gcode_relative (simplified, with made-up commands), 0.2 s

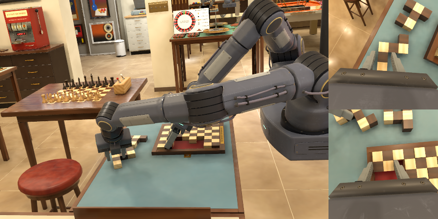R 514 43 33, 54 -1 -84, -1 -100 1, 54. L 690 140 31, 20 -50 -84, -93 -37 0, 41. Base. Camera 325 1136 550, 17 -93 -33, -99 -14 -10

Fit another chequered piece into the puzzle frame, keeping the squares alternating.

T1 G91 G1 X0.0 Y0.0 Z0.0 A0.0 B0.0 C0.0 S69.4
T2 G91 G1 X-0.2 Y0.0 Z-2.2 A-0.1 B0.1 C0.0 S23.1
